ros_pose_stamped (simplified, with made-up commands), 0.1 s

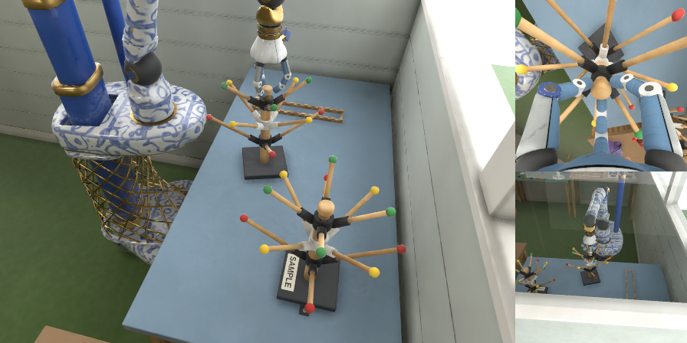R 453 -136 290, -1 0 -100, 54 -84 0, 31, tips 0 -23 145, 22 11 145, -20 13 146. Base. Camera 487 -980 819, -5 70 -71, 100 8 1
pose: {position: {x: 0.4534, y: -0.1361, z: 0.2901}, orientation: {x: -0.960, y: -0.281, z: 0.004, w: 0.000}}
gripper: {position: 0.0313}
thumb: {thumb_x: 0.0000, thumb_y: -0.0228, thumb_z: 0.1446}
index: {index_x: 0.0217, index_y: 0.0107, index_z: 0.1453}
middle: {middle_x: -0.0203, middle_y: 0.0128, middle_z: 0.1461}
base: {forward: 0.0000, left: 0.0000, turn_left: 0.000}

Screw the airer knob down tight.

pose: {position: {x: 0.4536, y: -0.1360, z: 0.2900}, orientation: {x: -0.960, y: -0.279, z: 0.004, w: 0.000}}
gripper: {position: 0.0315}
thumb: {thumb_x: 0.0000, thumb_y: -0.0268, thumb_z: 0.1466}
index: {index_x: 0.0155, index_y: 0.0089, index_z: 0.1463}
middle: {middle_x: -0.0224, middle_y: 0.0128, middle_z: 0.1461}
base: {forward: 0.0000, left: -0.0001, turn_left: 0.000}
